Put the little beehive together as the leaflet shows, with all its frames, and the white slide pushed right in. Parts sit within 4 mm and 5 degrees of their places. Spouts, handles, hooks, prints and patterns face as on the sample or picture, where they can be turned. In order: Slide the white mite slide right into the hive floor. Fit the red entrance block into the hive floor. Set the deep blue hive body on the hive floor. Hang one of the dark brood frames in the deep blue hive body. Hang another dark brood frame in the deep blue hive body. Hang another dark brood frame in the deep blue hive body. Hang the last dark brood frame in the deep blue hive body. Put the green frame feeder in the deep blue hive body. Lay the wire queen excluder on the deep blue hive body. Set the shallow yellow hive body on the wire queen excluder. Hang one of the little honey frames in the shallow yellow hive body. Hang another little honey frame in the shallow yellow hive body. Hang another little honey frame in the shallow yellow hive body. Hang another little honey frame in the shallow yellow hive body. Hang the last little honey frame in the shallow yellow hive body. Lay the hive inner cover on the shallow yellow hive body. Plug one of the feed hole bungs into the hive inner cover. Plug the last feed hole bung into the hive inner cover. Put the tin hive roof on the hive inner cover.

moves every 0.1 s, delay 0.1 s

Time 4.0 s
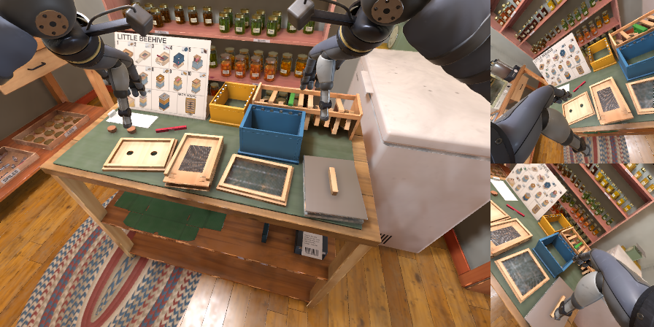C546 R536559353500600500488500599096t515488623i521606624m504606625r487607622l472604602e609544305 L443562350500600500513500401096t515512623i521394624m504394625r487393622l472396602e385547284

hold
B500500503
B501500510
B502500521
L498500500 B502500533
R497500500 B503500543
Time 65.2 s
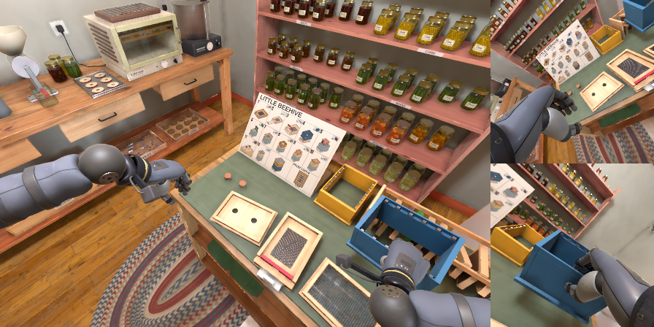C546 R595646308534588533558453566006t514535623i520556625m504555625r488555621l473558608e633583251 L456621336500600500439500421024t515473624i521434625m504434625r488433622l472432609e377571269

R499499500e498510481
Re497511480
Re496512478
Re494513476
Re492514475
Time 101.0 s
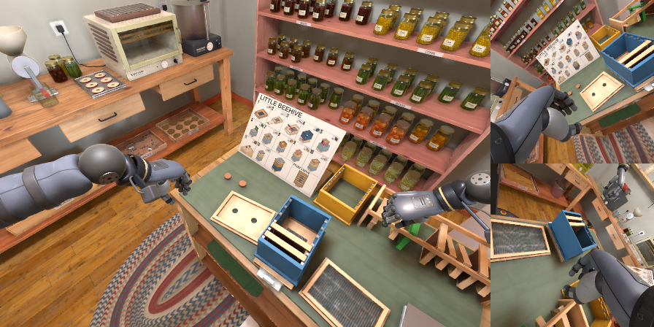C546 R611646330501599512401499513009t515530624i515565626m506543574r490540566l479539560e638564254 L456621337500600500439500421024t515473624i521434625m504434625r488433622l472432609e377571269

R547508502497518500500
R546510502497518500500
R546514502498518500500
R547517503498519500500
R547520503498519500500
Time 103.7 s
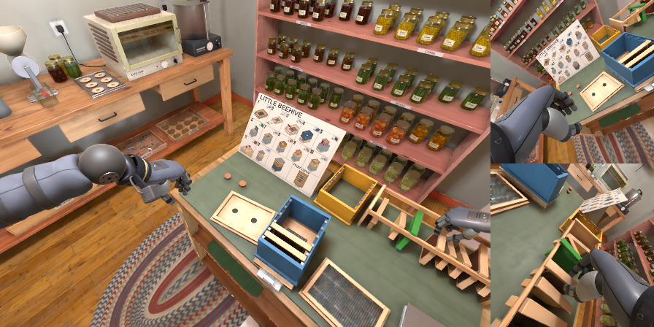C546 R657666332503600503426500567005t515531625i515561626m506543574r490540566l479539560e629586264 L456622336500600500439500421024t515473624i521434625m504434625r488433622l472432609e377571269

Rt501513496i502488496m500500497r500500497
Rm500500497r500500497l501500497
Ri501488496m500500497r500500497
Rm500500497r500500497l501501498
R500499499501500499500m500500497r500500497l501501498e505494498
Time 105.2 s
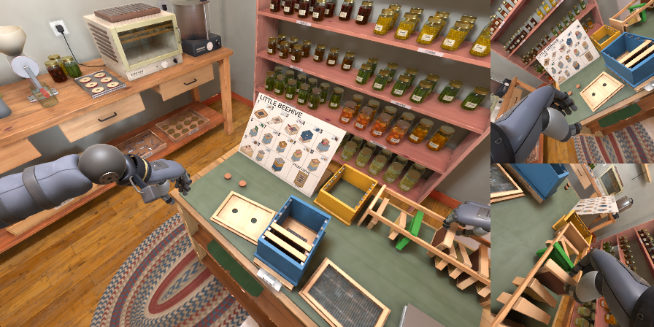C546 R656653332517597517426501568005t515532624i515560626m507545563r490541556l478541551e638561252 L456622336500600500439500421024t515473624i521434625m504434625r488433622l472432609e376571269

R499473501r500502500l500501500
R497473501500502500500
R486472500500506500500
R473472500500510500500
R460476500500514500500
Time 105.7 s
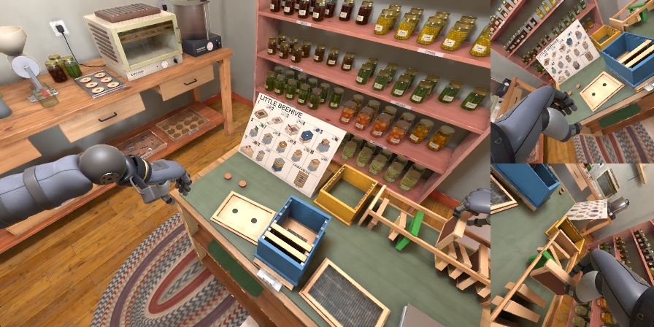C546 R652637332518597517430501571005t515532624i515560626m507545562r490543556l478542551e634532261 L456622336500600500439500421024t515473624i521434625m504434625r488433622l472432609e376571269

R451482501500517500500
R447486501500518501500
R447488501500518501500
R449490502500519500500
R449492502500519500500
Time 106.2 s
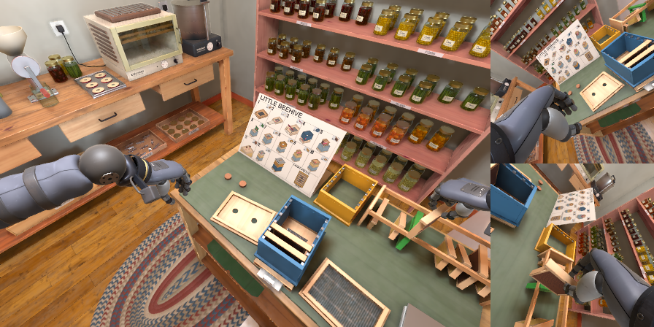C546 R625629332522597510457500590005t515532624i515560626m507545562r490543556l478542551e632522254 L456622336500600500439500421024t515473624i521434625m504434625r488433622l472432609e377571269

R448493501500518501500
R448494502500518500500
R451495503500517500500
R454495502500517500500
R460496501500516500500
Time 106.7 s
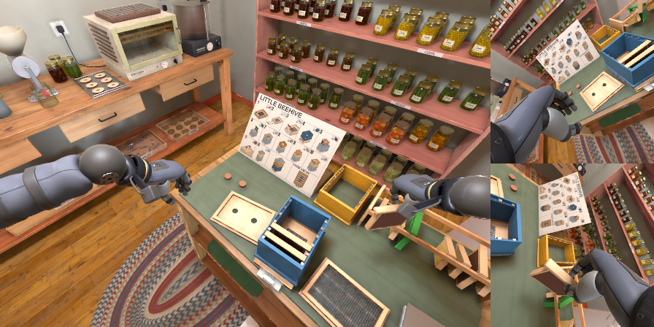C546 R597625333523597503489500599005t515532624i515560626m507545562r490543556l478542551e638544255 L456622337500600500439500421024t515473624i521434625m504434625r488433622l472432609e377571269

R464496500500515499500e494598512
R464496501500514499500e480592523
R457496502499515500500e466582538
R453496502499517500500e454570547
R460496502500514499500t500511497
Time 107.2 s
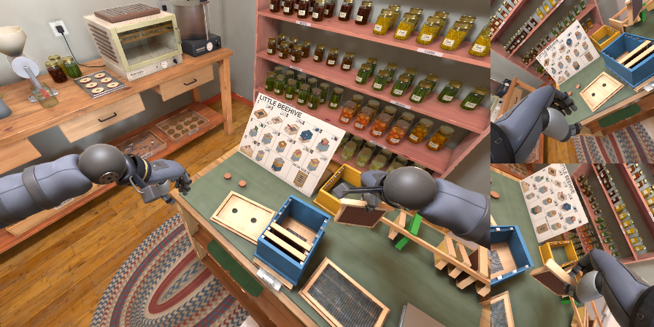C546 R577623333522597497515500599005t515532624i515560626m507545562r490543556l478542551e630583265 L456621337500600500439500421024t515473624i521434625m504434625r488433622l472432609e376571269

R472497501500509499500
R479498499499507500500e480506527
R480498499499507500500e492480534
R481498501500507500500e497459540
R479500501500508500500e494451542
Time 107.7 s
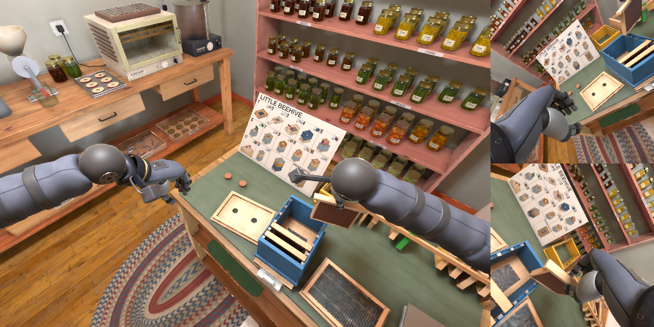C546 R560621333522597492535500594005t515532624i515560626m507545562r490543556l478542551e614588289 L456621337500600500439500421024t515473624i521434625m504434625r488433622l472432609e376571269

R476501501499509500500e485454542
R474500501499510500500e477459540
R474503500500510500500e472468535
R472516500500511500500e467484530
R471531501500511501500e462495526
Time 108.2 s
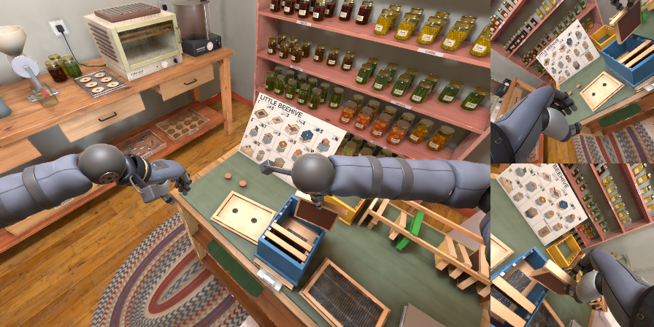C546 R547623333520597488551500586005t515532624i515560626m507545562r490543556l478542551e601570309 L456621337500600500439500421024t515473624i521434625m504434625r488433622l472432609e377571269

R479538501500507501500e470498518
R491539501500503500500e481500510
R498536500t502512496i502488496e489506504
R501533499e494512500
R501529499e496514498
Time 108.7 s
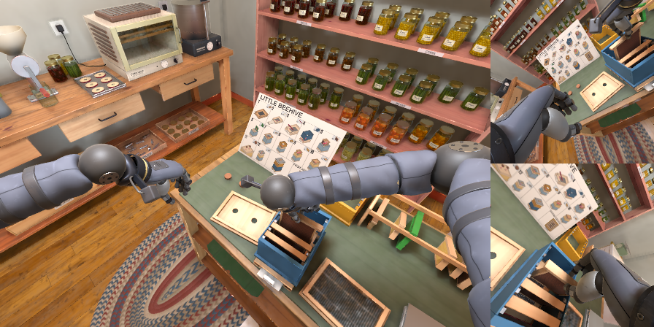C546 R539643333519597486559500581005t515532624i515560626m507545562r490543556l478542551e591572314 L456622336500600500439500421024t515473624i521434625m504434625r488433622l472432609e377571269

R500523499e497512498
R499513500
hold
hold
hold
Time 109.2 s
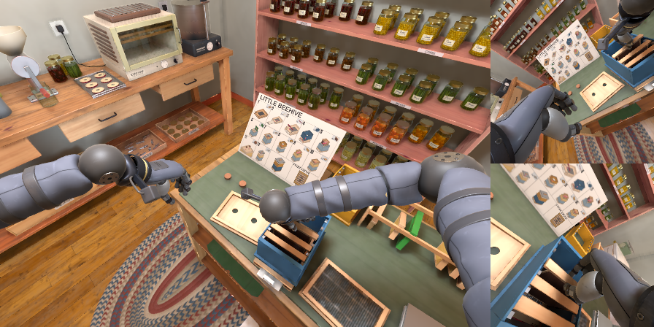C546 R539652333519597486559500581005t515532624i516560626m507545562r490543556l478542551e590575313 L456622336500600500439500421024t515473624i521434625m504434625r488433622l472432609e377571269

hold
hold
hold
R500499500
hold
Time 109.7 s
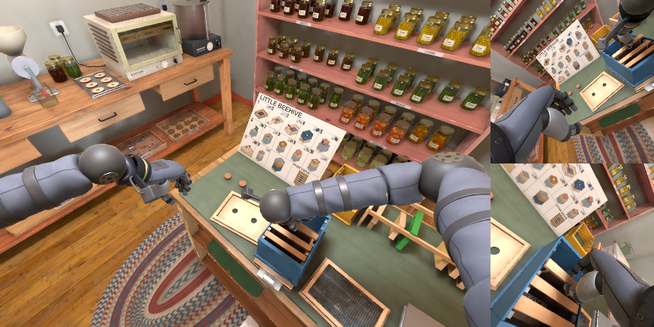C546 R539651333519597486559500581005t515532624i516560626m507545562r490543556l478542551e590575313 L456622336500600500439500421024t515473624i521434625m504434625r488433622l472432609e377571269

hold
hold
R500503500502501501500
R499505499503501501500
R501504498502501500500
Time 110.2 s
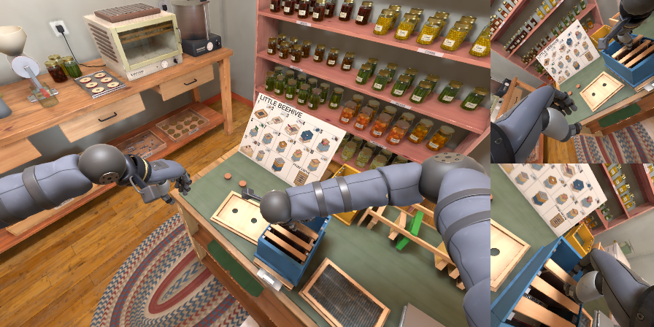C546 R539652333518598488560499580005t515532624i516560626m507545562r490543556l478542551e590576313 L456622336500600500439500421024t515473624i521434625m504434625r488433622l472432609e377571269

R502502498
R501503499499500499500
R500505500498500498500
R499507500499500498500
R499507500
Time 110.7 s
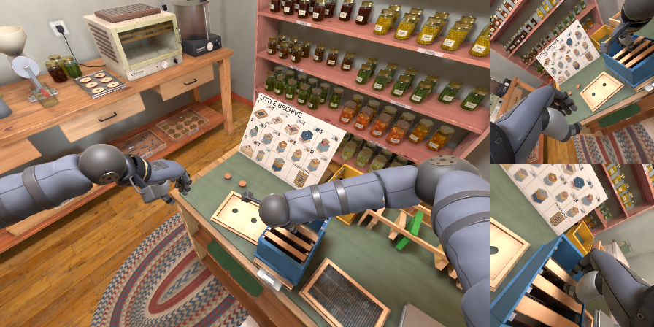C546 R539655333520597487560498580005t515532624i516560626m507545562r490543556l478542551e588578313 L456622336500600500439500421024t515473624i521434625m504434625r488433622l472432609e377571269

hold
hold
hold
R500499500496501503500t500506498i501494498
R500499501494502505500t500499500i500499500
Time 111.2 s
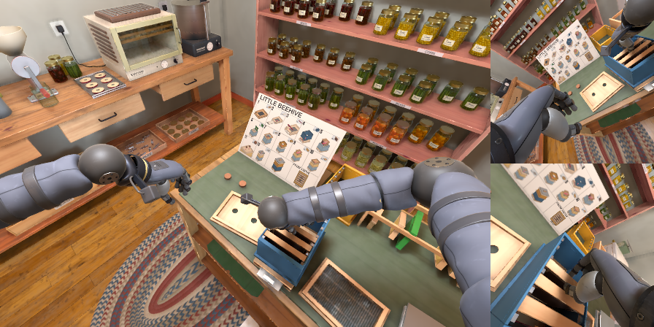C546 R539656333519597485561501580005t515532624i516560626m507545562r490543556l478542551e589578313 L456622336500600500439500421024t515473624i521434625m504434625r488433622l472432609e377571269

R501499501496501503500t500499500i500502500
Rt500498500i499503500
Ri500502500
hold
R500498500
